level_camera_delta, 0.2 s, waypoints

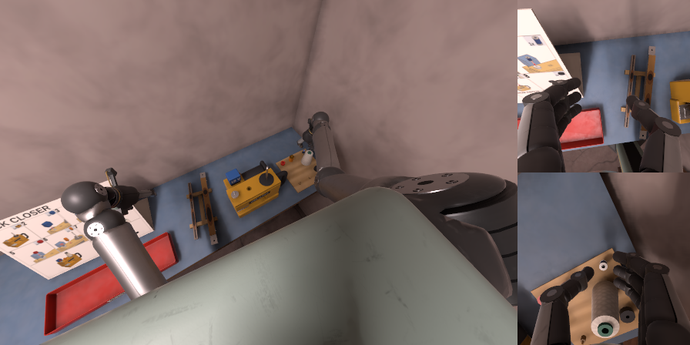R 273 769 653, -2 98 21, 99 -1 11, 28, tips 0 -24 145, 23 22 146, 0 22 147, -23 22 147. L -434 589 250, -13 92 38, 94 0 33, 68, tips 0 44 145, 23 -42 147, 0 -42 147, -23 -42 147. Base. Camera 841, 0 85 52, 100 0 0

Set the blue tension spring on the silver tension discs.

R498517498500500500501t500500500i500501500m500500500r500501500 L500500500499499501501t500501500i500500500m500500500r500500500 B500500500
